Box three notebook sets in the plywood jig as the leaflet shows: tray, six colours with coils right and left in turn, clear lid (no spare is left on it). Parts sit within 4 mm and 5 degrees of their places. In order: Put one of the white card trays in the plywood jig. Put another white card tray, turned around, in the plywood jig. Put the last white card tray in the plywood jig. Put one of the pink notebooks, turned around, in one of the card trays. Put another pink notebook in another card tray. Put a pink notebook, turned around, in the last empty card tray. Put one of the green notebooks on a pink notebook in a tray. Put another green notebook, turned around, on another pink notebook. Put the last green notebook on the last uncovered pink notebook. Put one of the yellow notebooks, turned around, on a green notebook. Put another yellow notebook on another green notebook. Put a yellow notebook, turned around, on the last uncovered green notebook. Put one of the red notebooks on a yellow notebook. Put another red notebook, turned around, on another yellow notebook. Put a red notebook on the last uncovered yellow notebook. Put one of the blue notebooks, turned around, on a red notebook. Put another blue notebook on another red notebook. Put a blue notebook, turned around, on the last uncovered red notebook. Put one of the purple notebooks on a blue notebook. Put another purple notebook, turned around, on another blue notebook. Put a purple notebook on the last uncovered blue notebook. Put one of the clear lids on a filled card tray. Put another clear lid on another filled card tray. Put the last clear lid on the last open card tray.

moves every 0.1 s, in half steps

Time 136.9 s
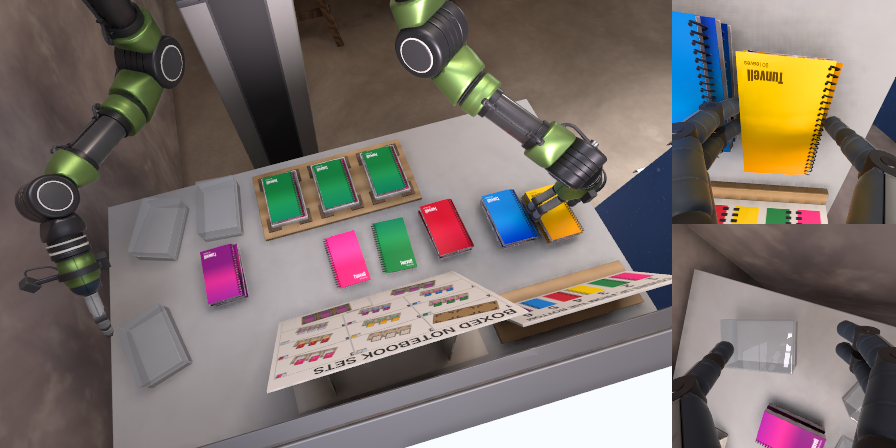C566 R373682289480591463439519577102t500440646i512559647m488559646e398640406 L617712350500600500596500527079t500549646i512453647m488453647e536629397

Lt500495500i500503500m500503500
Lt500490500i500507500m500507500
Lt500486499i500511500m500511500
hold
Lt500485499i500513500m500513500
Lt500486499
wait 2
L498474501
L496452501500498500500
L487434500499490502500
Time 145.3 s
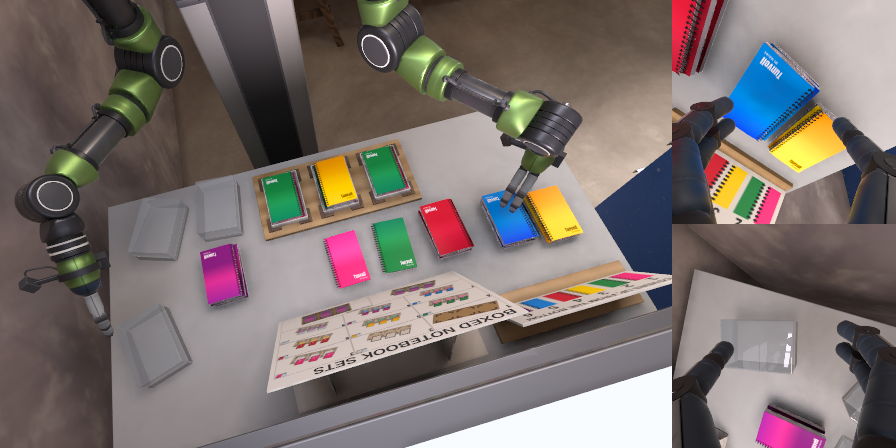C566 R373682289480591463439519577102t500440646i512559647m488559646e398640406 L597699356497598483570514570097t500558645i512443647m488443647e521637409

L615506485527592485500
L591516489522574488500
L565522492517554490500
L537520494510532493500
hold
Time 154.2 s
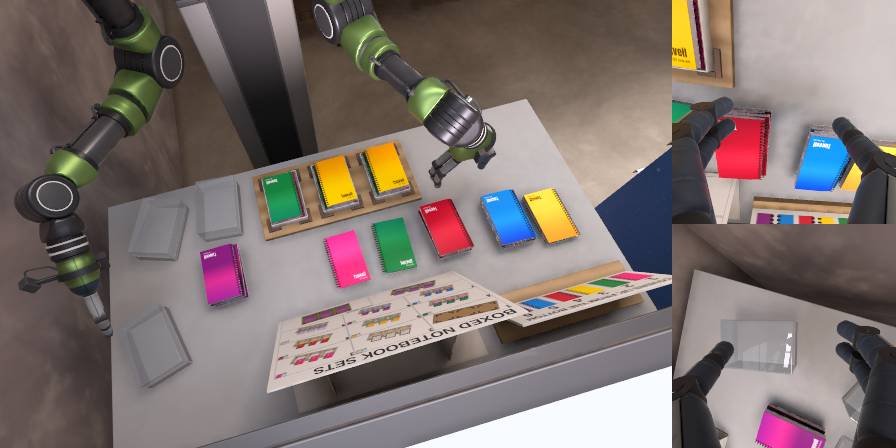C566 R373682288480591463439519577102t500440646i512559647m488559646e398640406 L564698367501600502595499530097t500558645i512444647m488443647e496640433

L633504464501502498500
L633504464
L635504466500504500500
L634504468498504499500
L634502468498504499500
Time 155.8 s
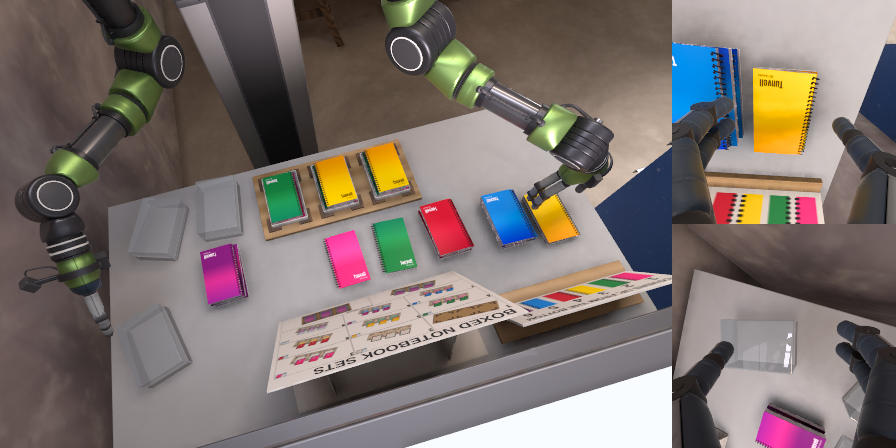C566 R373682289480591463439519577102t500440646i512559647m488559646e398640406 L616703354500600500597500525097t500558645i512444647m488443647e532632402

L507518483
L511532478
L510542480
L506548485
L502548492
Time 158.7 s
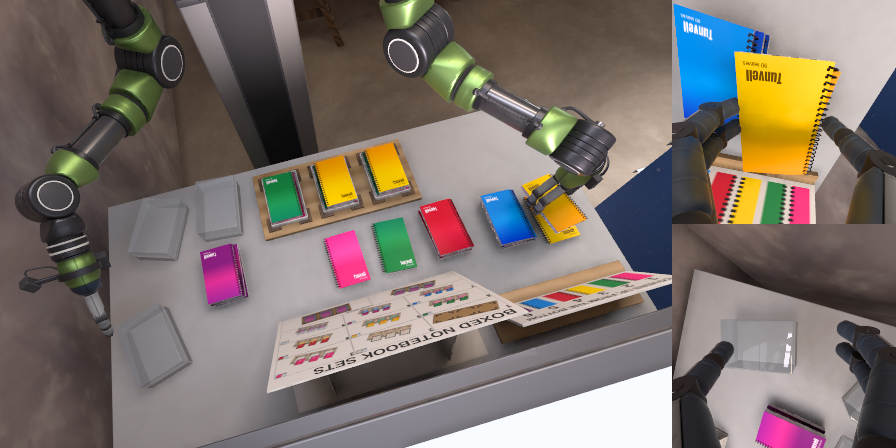C566 R373682289480591463439519577102t500440646i512559647m488559646e398640406 L609699350498600496589504545078t500547645i512452647m488452647e531632400

L369486508483414508500
L360496509482408505500
L357502511482412503500
L357504511480416503500
L355504510479420502500
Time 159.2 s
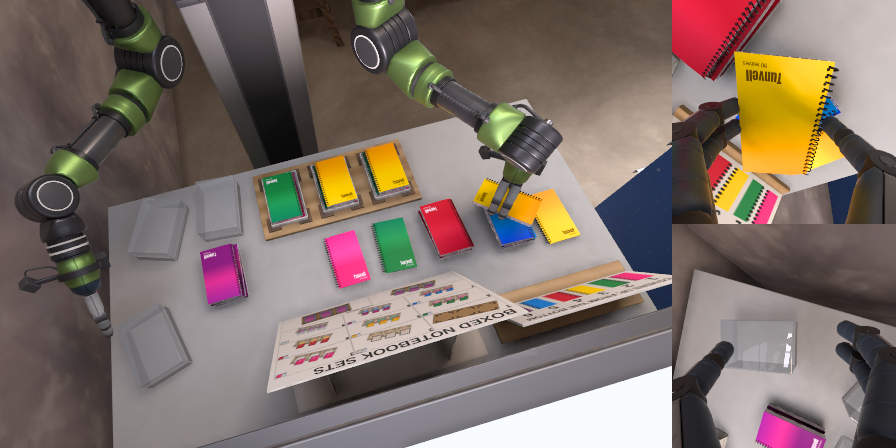C566 R373682289480591463439519577102t500440646i512559647m488559646e398640406 L584698351502599483553513584078t500547645i512452647m488452647e516638409

L356502508474424503500
L355500506472428504500
L355498504471428508500
L356496500470426510500
L356492500471424512500
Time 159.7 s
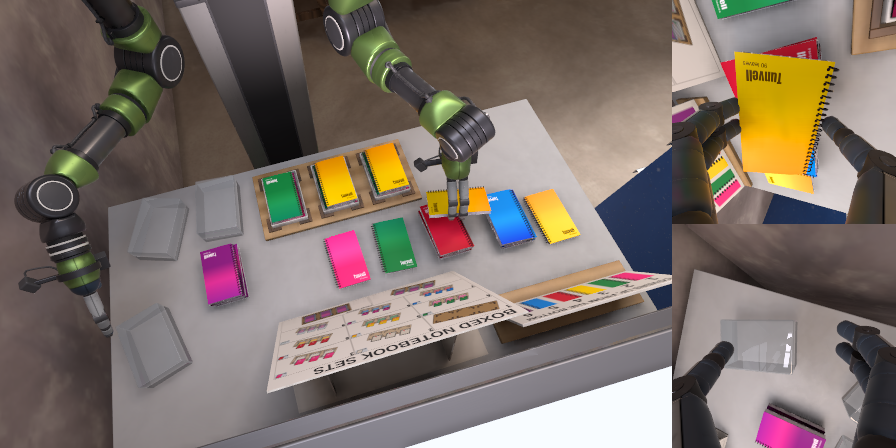C566 R373682289480591463439519577102t500440646i512559647m488559646e398640406 L553698350514593466499534594078t500547645i512452647m488452647e501641425

L356490502474422517500
L357490506477422520500
L357492512484422525500
L358494517492424527500
L358496521500428529500
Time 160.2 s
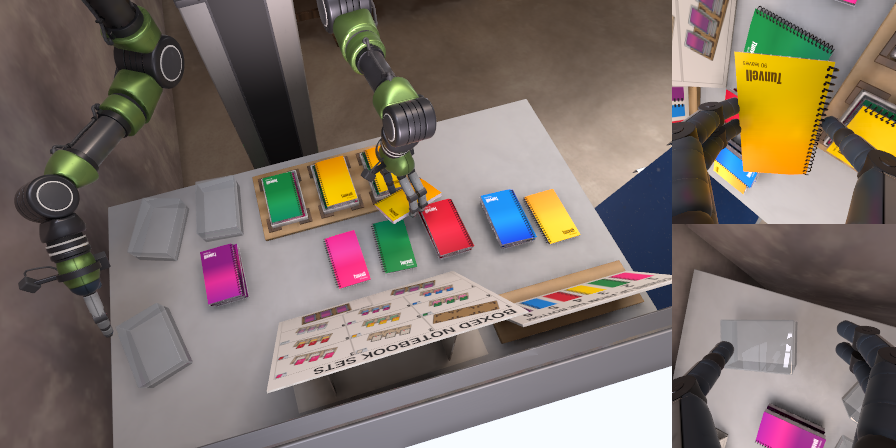C566 R373682289480591463439519577102t500440646i512559647m488559646e398640406 L524696351521591465447541574078t500547645i512452647m488452647e496640439

L358498523506432531500
L358500523510436530500
L358502523514438529500
L360502524517440526500
L360502524518438524500
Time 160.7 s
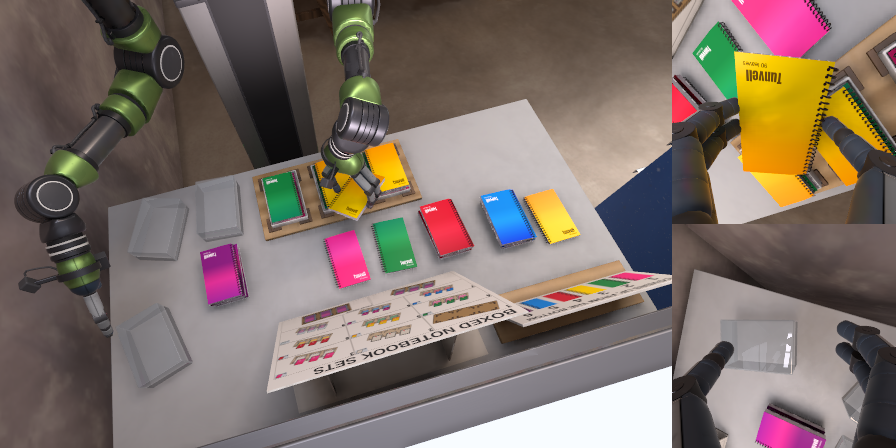C566 R373682289480591463439519577102t500440646i512559647m488559646e398640406 L496696355517597480414524545078t500547645i512452647m488452647e500639445

L359502526519434520500
L359502526517430520500
L357504527515426519500
L359508526511424520500
L372518523508430521500
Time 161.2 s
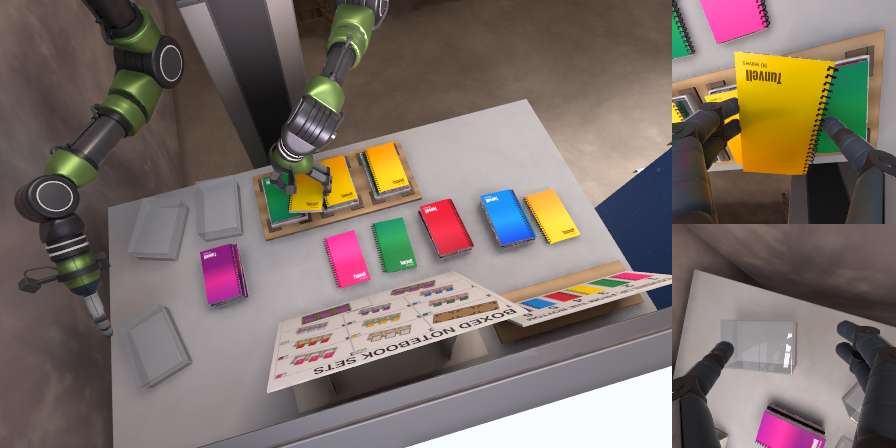C566 R373682288480591463439519577102t500440646i512559647m488559646e398640406 L468697360511599497401511500078t500547645i512452647m488452647e506639443

L390528520504438522500
L420542516503454520500
L449548510500470513500
L475538507500484508500
hold
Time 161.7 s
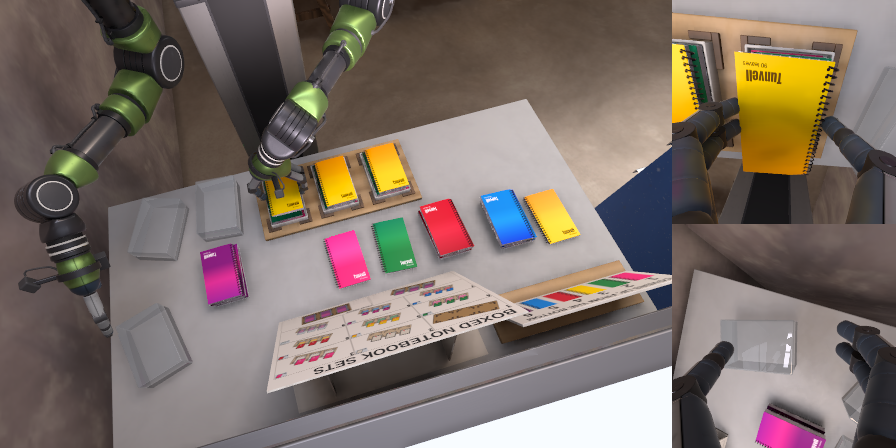C566 R373682289480591463439519577102t500440646i512559647m488559646e398640406 L455704362502600501403502475078t500547645i512452647m488452647e510639443

L495508503
hold
hold
hold
L502512501
L502522499
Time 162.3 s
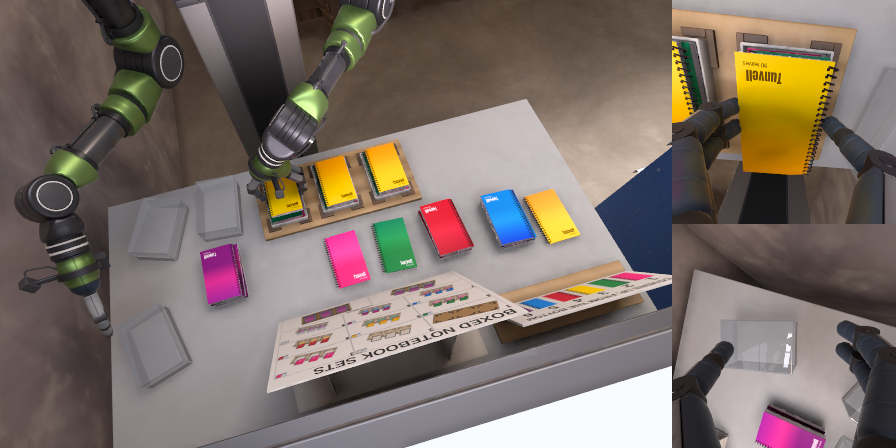C566 R373682289480591463439519577102t500440646i512559647m488559646e398640406 L454705362501600500403501474078t500547645i512452647m488452647e510639443

L502528499
L501524498t500490500i500509500m500510500
L500516500t500497500i500503500m500503500
Lt500501500i500499500m500499500
Lt500502500i500498500m500498500
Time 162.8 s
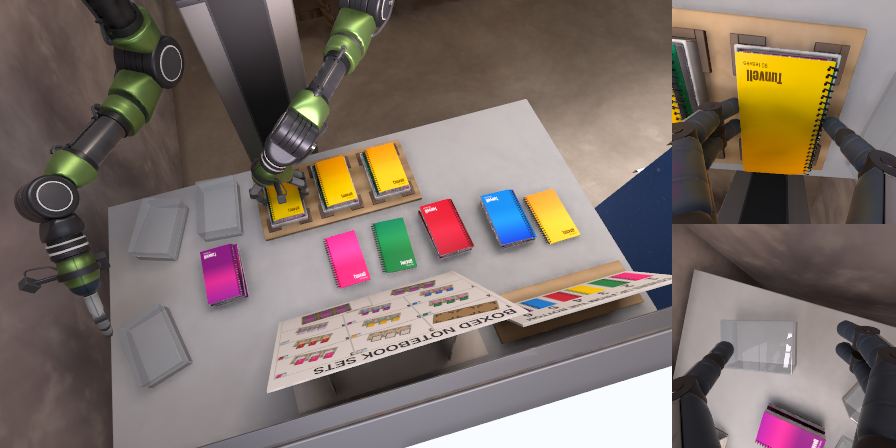C566 R373682288480591463439519577102t500440646i512559647m488559646e398640406 L455710362501600500403501474080t500548645i512451647m488451647e509639442

Lt500503500i500496500m500497500
Lt500504500i500496500m500496500
L499498502502500501500t500506500i500496500m500495500
Li500498500m500497500
hold
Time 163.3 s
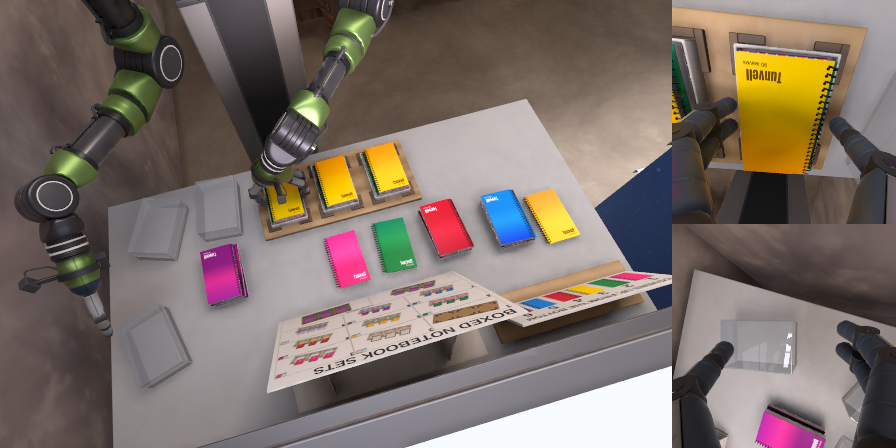C566 R373682289480591463439519577102t500440646i512559647m488559646e398640406 L455710362501600501403501474091t500555645i512447647m488446647e509639442

Lt500501500
hold
L501500502
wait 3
L499474502
L502450501498502499500
L513432500495514496500
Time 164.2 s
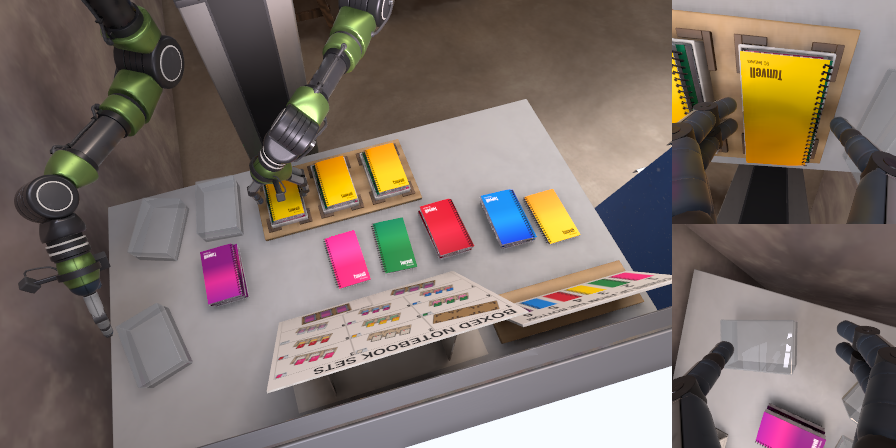C566 R373682288480591463439519577102t500440646i512559647m488559646e398640406 L455705362501600501403501475092t500555645i512447647m488446647e509639442

L527430500493528490500t500503500i500496500m500497500
L548442499489550482500
L566460496486568477500i500497500
L579476494483584474500
L588488492483592474500
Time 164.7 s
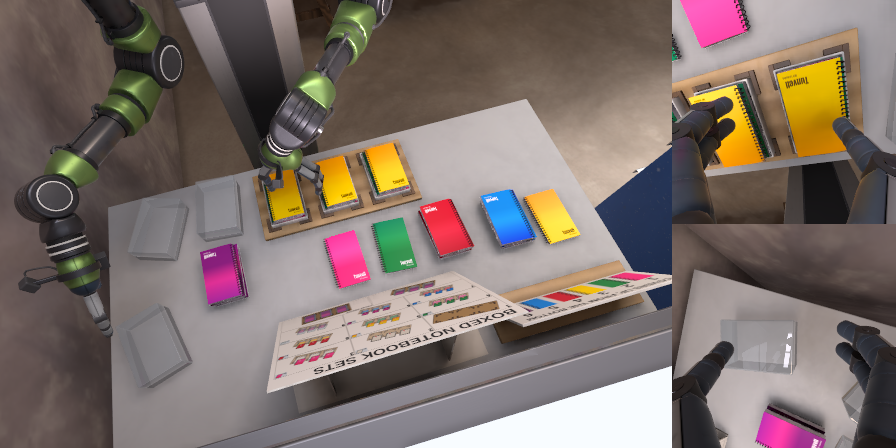C566 R373682289480591463439519577102t500440646i512559647m488559646e398640406 L466696361512599488402513515097t500558645i512443647m488443647e509638444

L596492491483596474500
L603494490485598473500
L610492488485598473500
L614492487487596473500
L612494487489592474500
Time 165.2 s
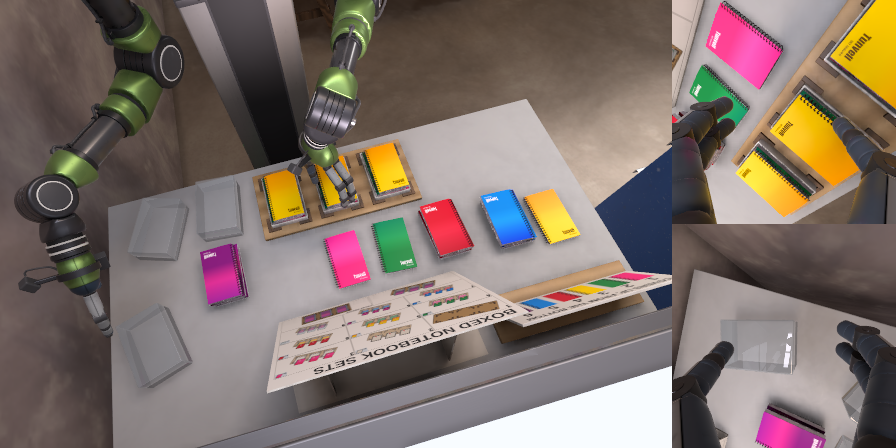C566 R373682289480591463439519577102t500440646i512559647m488559646e398640406 L488694357514594468436533570098t500558645i512443647m488443647e505638448

L610494486489590474500
L606496485491588472500
L604498485496586472500
L602500486502586471500
L604502485508586473500
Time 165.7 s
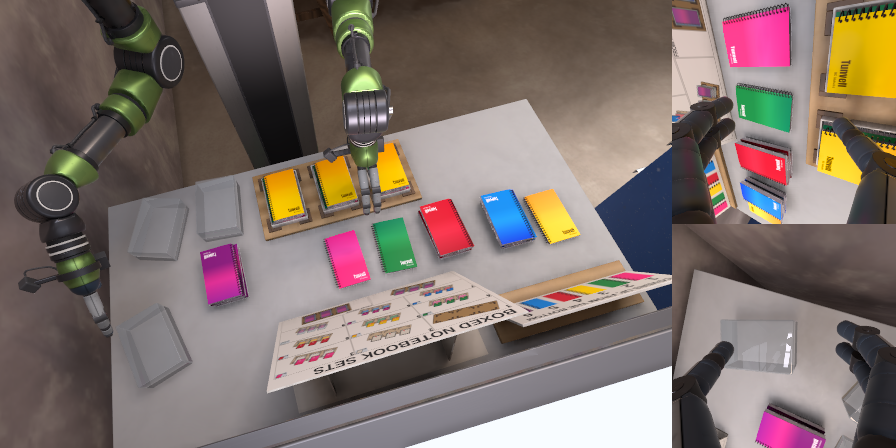C566 R373682289480591463439519577102t500440646i512559647m488559646e398640406 L509694354506590457494543590098t500558645i512443647m488443647e499638448

L607504483514586473500
L611506482522586475500
L614508481528588477500
L616506480531592478500
L613506477533594480500
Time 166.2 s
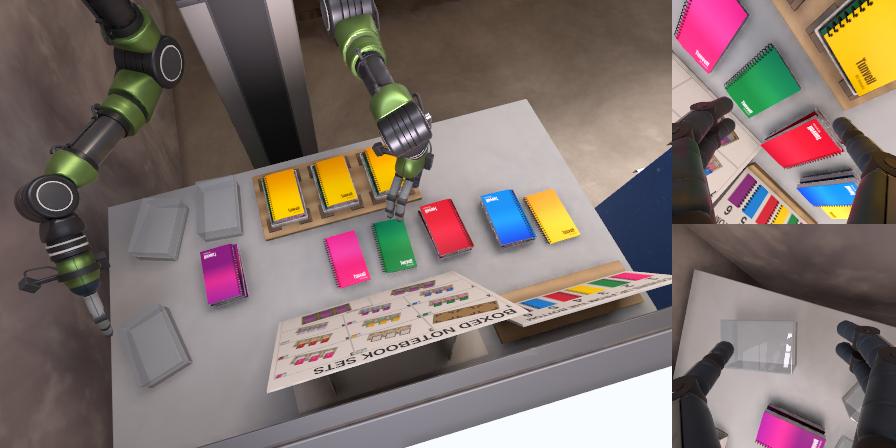C566 R373682288480591463439519577102t500440646i512559647m488559646e398640406 L531695350496596472555526580098t500558645i512443647m488443647e498640436

L609506477533596480500
L600508479533592480500
L589510482533586480500
L570520487526570483500
L551526490519552485500
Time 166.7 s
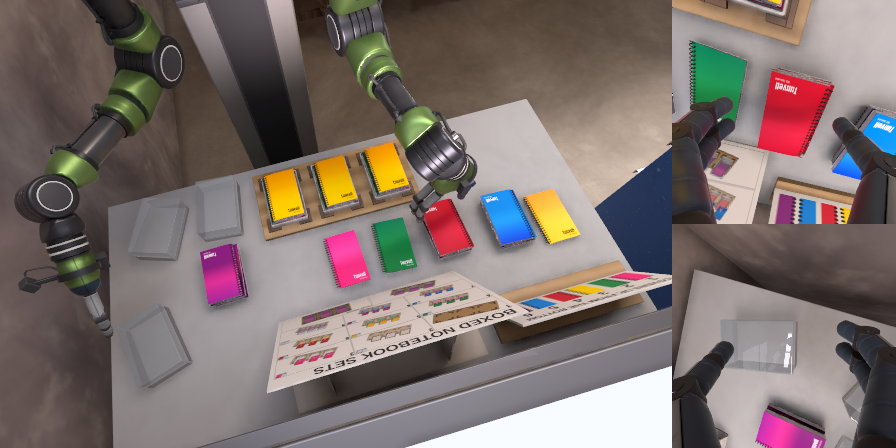C566 R373682288480591463439519577102t500440646i512559647m488559646e398640406 L549698347497600496592505538098t500558645i512443647m488443647e502641423

L531524494511530491500
hold
hold
L502500501501502498500
hold
hold
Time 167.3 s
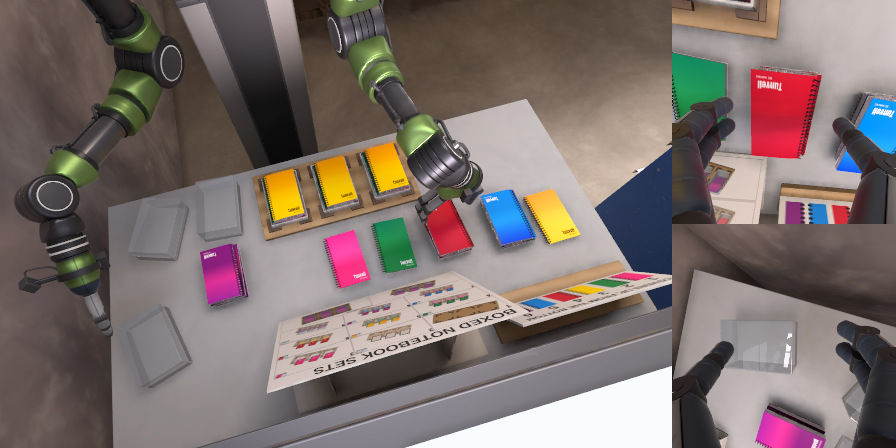C566 R373682289480591463439519577102t500440646i512559647m488559646e398640406 L552701347499600500596500530098t500558645i512443647m488443647e503641421

L503512488498502499500
L505526476
L506542473499502498500
L507550477501502498500
L504550487
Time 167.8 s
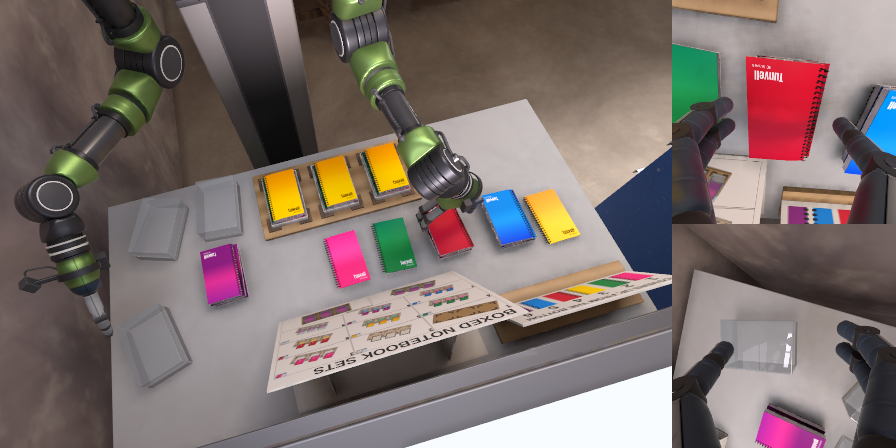C566 R373682289480591463439519577102t500440646i512559647m488559646e398640406 L553706343500600500596500528098t500558645i512443647m488443647e504640418

L502540492
L500524500
hold
hold
Lt500496500i500503500m500504500
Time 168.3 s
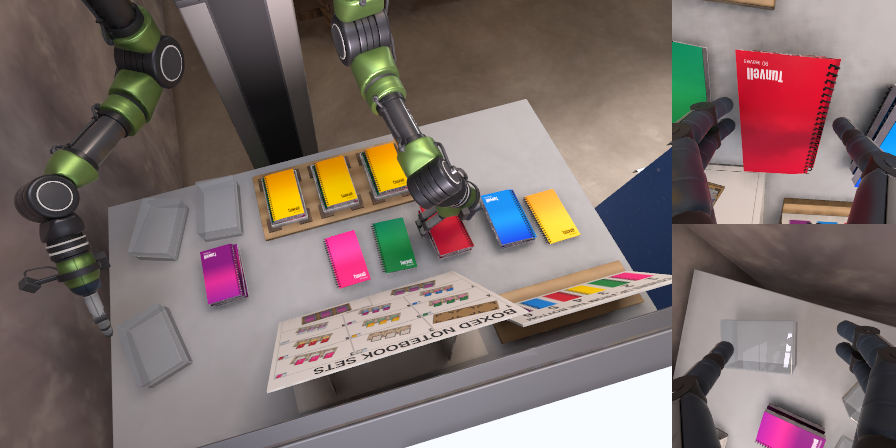C566 R373682289480591463439519577102t500440646i512559647m488559646e398640406 L553712342501600500596499528098t500558645i512443647m488443647e505640416

L499500502t500488500i500511500m500511500
Lt500488500m500511500
Lt500488500i500511500m500511500
Lt500499500i500500499m500501500
Lt500494500i500503500m500504500
Lt500488500i500507500m500508500
Lt500486499i500510500m500510500
Lt500485499i500512500m500513500
hold
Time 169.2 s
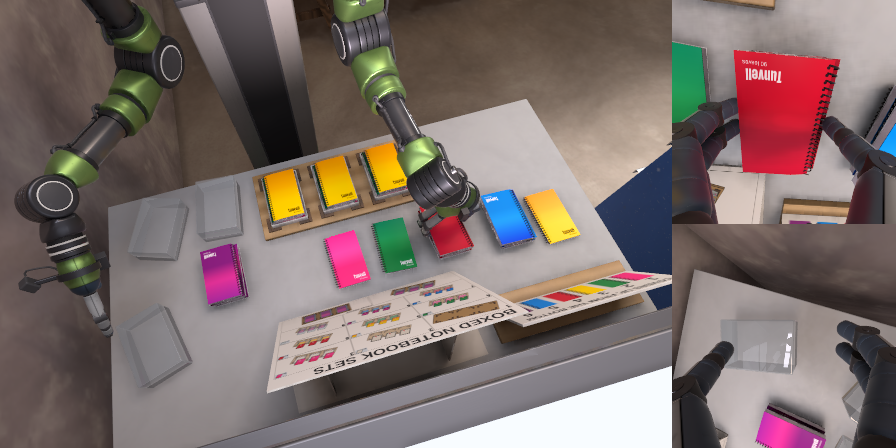C566 R373682289480591463439519577102t500440646i512559647m488559646e398640406 L553712342501600500596499528078t500547645i512452647m488452647e505640416

hold
L500476500
L499454502
L496430507
L489422516
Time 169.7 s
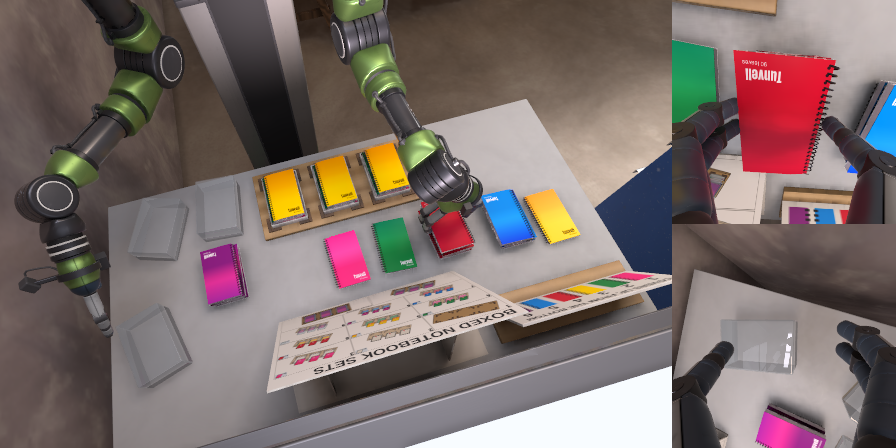C566 R373682288480591463439519577102t500440646i512559647m488559646e398640406 L553704342501600500596499528078t500547645i512452647m488452647e504640417

L475432530
L459450546
L441466566
L428474583500498500500
L421480594
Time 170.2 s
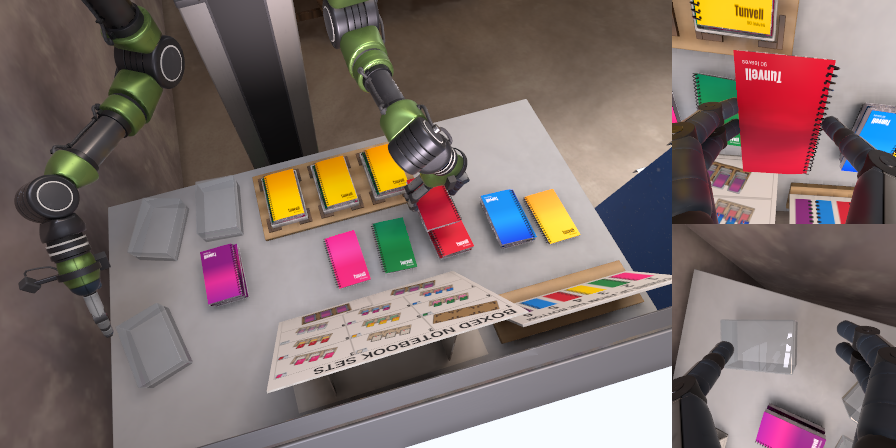C566 R373682288480591463439519577102t500440646i512559647m488559646e398640406 L544696351501600500596499528078t500547645i512452647m488452647e500641429

L417484601
L417488605499502502500
L419492606
L427494600499504502500
L436498592
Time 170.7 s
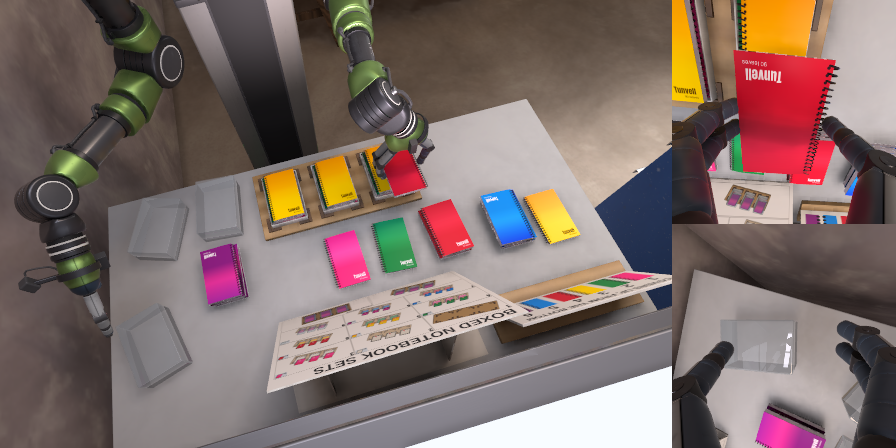C566 R373682289480591463439519577102t500440646i512559647m488559646e398640406 L526693373501600499596499527078t500547645i512452647m488452647e497637452

L449512575499504502500
L462528558
L477544537
L487550523
L495538511
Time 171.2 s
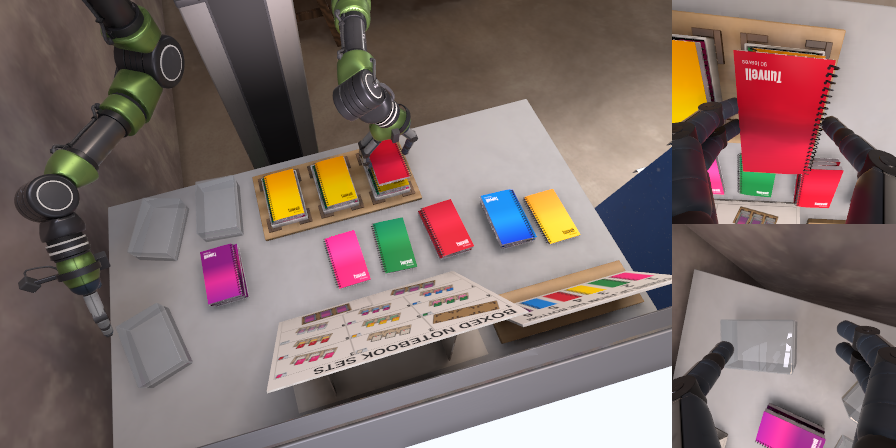C566 R373682289480591463439519577102t500440646i512559647m488559646e398640406 L520700383500600499597500526078t500547645i512452647m488452647e500632464

hold
hold
L499502502
hold
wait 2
L498512499
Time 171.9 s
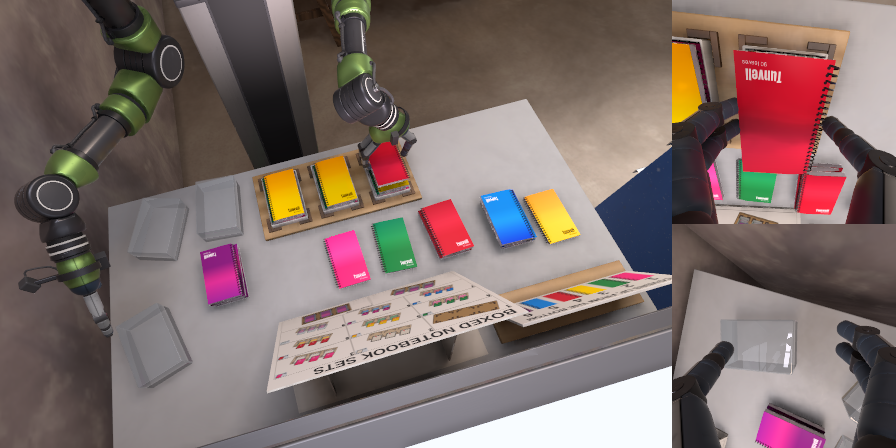C566 R373682289480591463439519577102t500440646i512559647m488559646e398640406 L520702383500600499597500526078t500547645i512452647m488452647e500632464

L496524499
L496530499
L498528499501500498500t500490500i500509500m500510500
L499518502t500496500i500503500m500503500
Lt500501500i500499500m500499500
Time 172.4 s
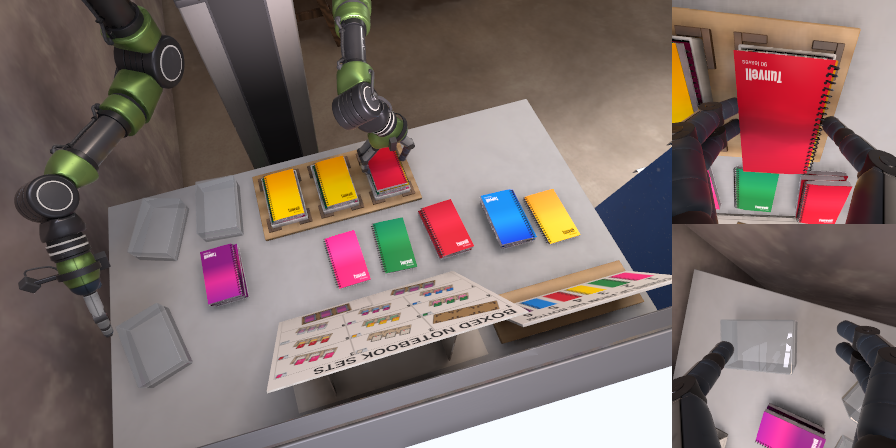C566 R373682289480591463439519577102t500440646i512559647m488559646e398640406 L519707383501600499597499526078t500547645i512452647m488452647e500633463

Lt500502500i500498500m500498500
Lt500503500i500497500m500497500
Lt500504500i500496500m500496500
L500500500t500506500i500495500m500495500
Li500497500m500498500
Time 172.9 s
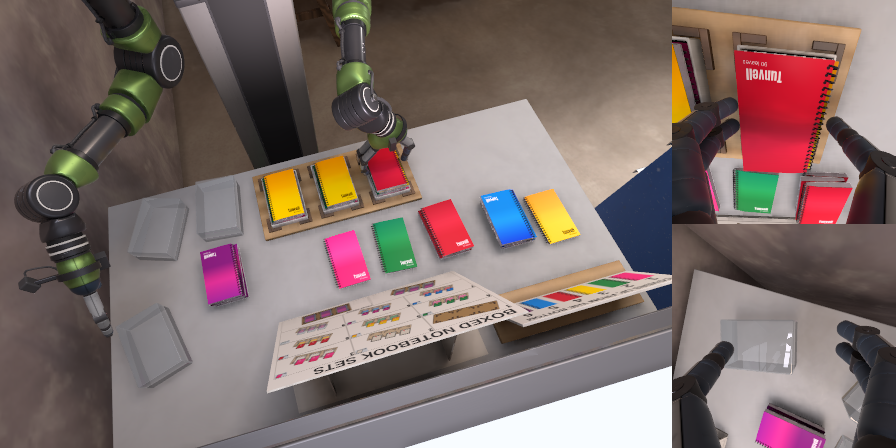C566 R373682289480591463439519577102t500440646i512559647m488559646e398640406 L519707383501600499597499526088t500552645i512447647m488447647e500633463

Li500499500m500499500
Lt500501500
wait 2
L499476502
L502454501
L506432495
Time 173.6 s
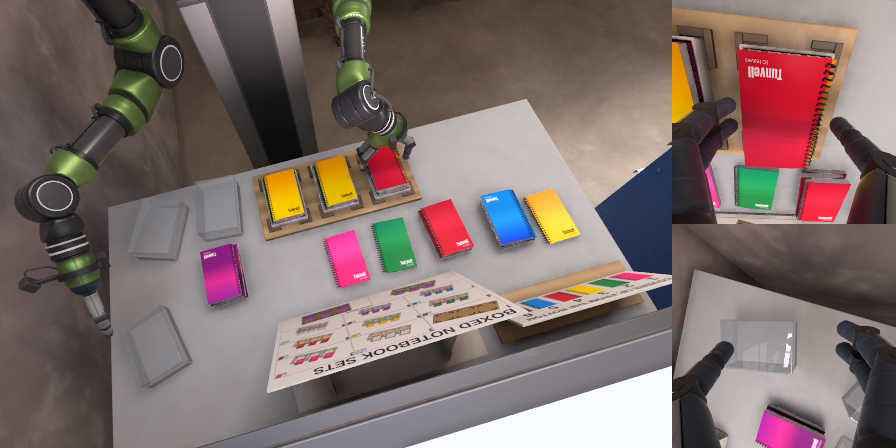C566 R373682289480591463439519577102t500440646i512559647m488559646e398640406 L519705383501600499597499526092t500555645i512446647m488446647e500633463

L510426488t500503500i500497500m500497500
L520440473
L534462456501498498500
L552482436
L567496420501496498500
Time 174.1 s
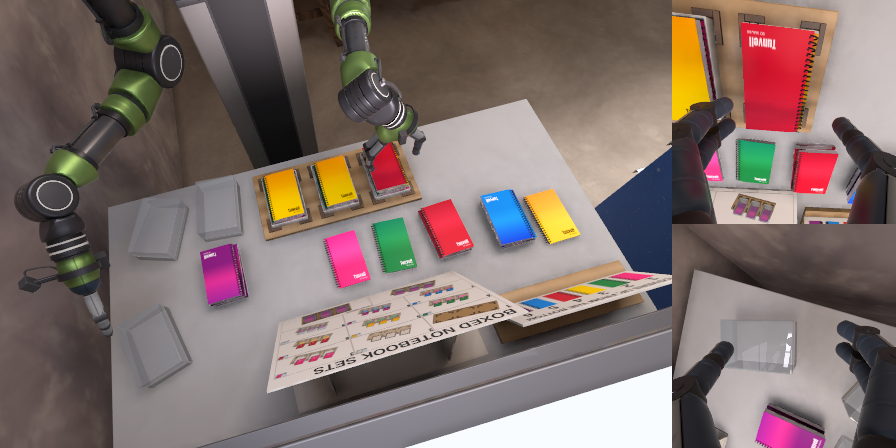C566 R373682289480591463439519577102t500440646i512559647m488559646e398640406 L524694376501600499596499526097t500558646i512443647m488444647e498635458

L579504408
L586510404
L589514403500498500500
L589516407
L583516416499500502500
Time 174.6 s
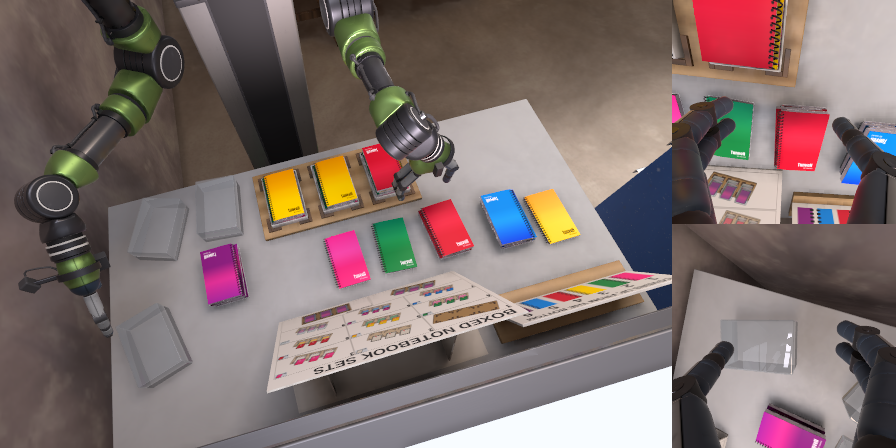C566 R373682288480591463439519577102t500440646i512559647m488559646e398640406 L541696357501600500596499528097t500558646i512443647m488443647e498640435

L571518427
L551526448
L532534468
L517528486
hold
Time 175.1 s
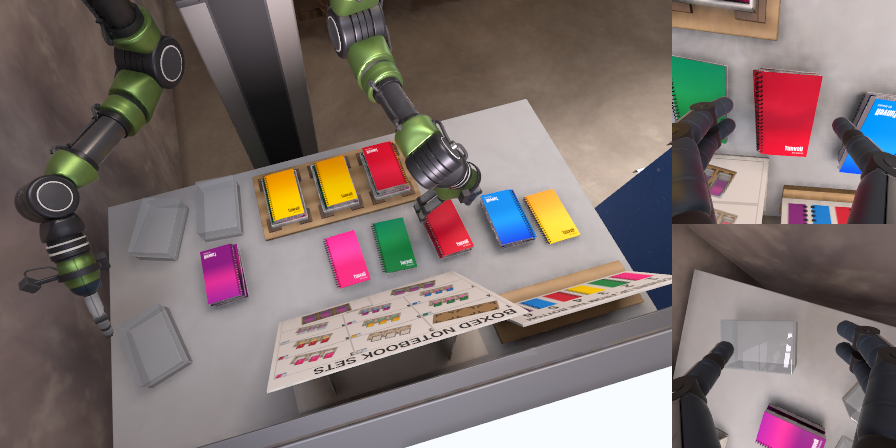C566 R373682288480591463439519577102t500440646i512559647m488559646e398640406 L551702347500600500596500528097t500558646i512443647m488443647e502641422

hold
hold
hold
L503514488
L507528477500498500500
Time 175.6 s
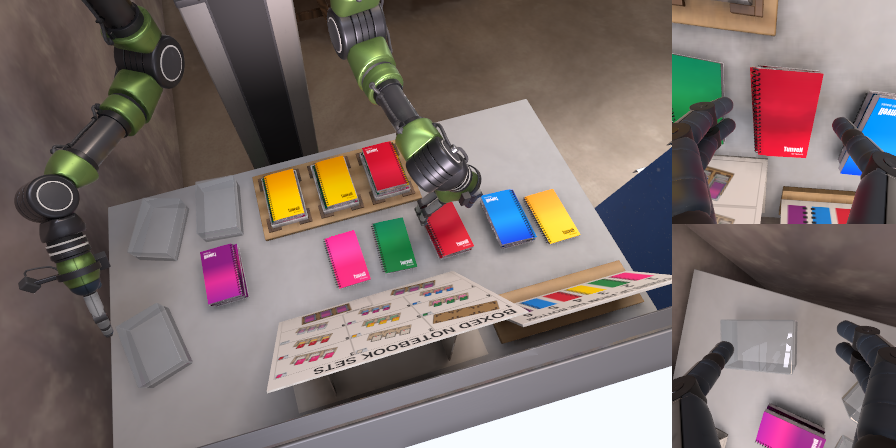C566 R373682289480591463439519577102t500440646i512559647m488559646e398640406 L552703346500600500596500528097t500558646i512443647m488443647e503641421

L507544475
L506552479500496500500
L503550488
L502540494
L500524500
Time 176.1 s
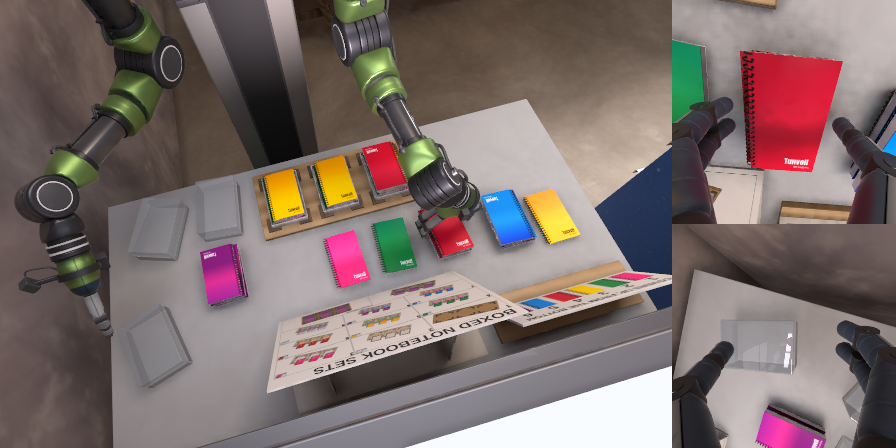C566 R373682288480591463439519577102t500440646i512559647m488559646e398640406 L553713342500600500595500530097t500558646i512443647m488443647e505640416

hold
hold
Lt500496500i500504500m500503500
Lt500488500i500512500m500511500
Lt500488500
Lt500488500i500512500m500511500
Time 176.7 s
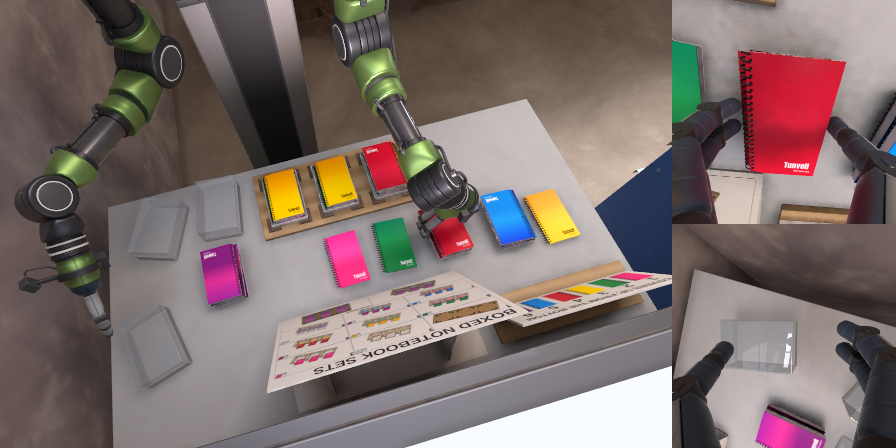C566 R373682289480591463439519577102t500440646i512559647m488559646e398640406 L553714342500600500595500530081t500549646i512452647m488451647e505640415

Lt500499500i500501500m500500499
Lt500494500i500504500m500503500
Lt500488500i500508500m500507500
Lt500486499i500510500m500509500
Lt500485499i500513500m500512500
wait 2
L499474502
L498450501500498500500
L487432502497484503500
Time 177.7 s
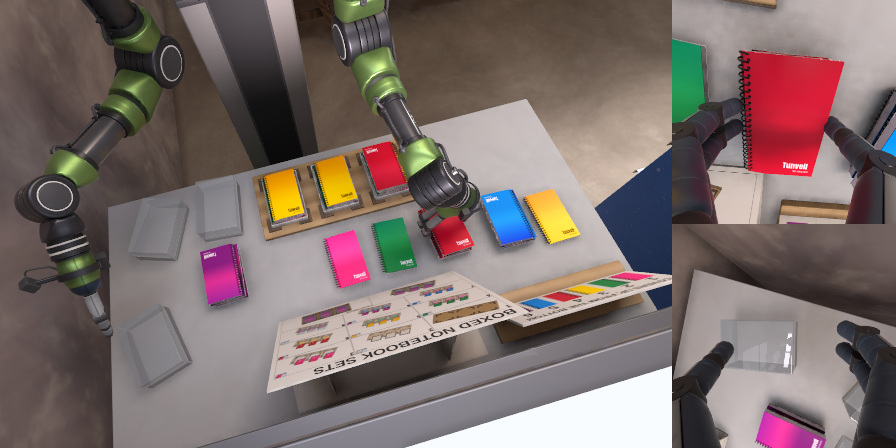C566 R373682288480591463439519577102t500440646i512559647m488559646e398640406 L553711342500600500595500530078t500547645i512452647m488452647e505640416

L474430503492468506500
L453442503486444511500
L436460504482426511500
L424478505478412512500
L415490506476404512500
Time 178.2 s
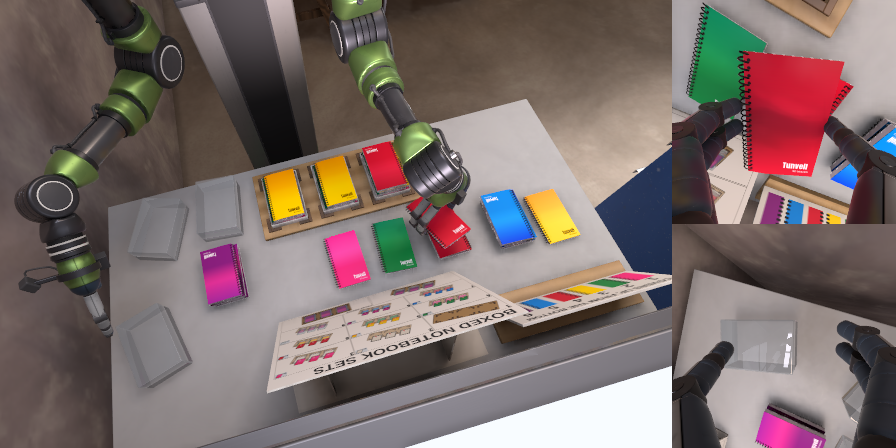C566 R373682289480591463439519577102t500440646i512559647m488559646e398640406 L543701342497599489577510563078t500547645i512452647m488452647e503640418

L406496508471402512500
L397496510468402511500
L393490509465404513500
L391484510464406517500
L390480512469406520500
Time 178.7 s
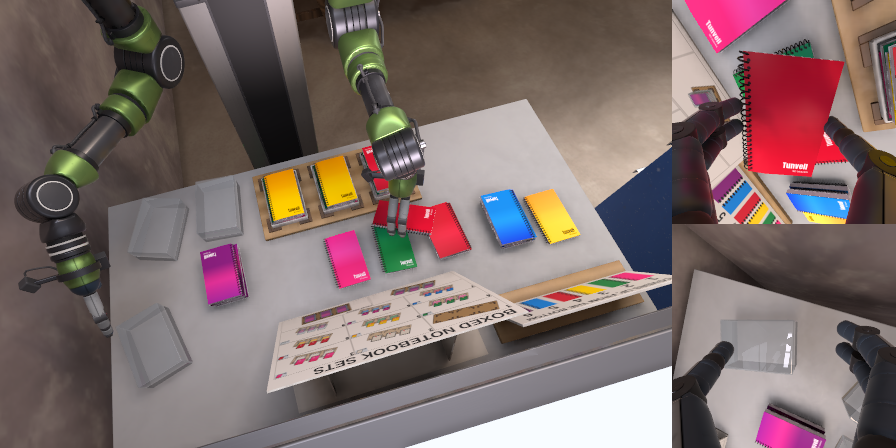C566 R373682289480591463439519577102t500440646i512559647m488559646e398640406 L523699342505594466521533592078t500547645i512452647m488452647e500641429

L391476516476406524500
L392474521488406528500
L393474525498406529500
L390476533508408529500
L386480540514408529500
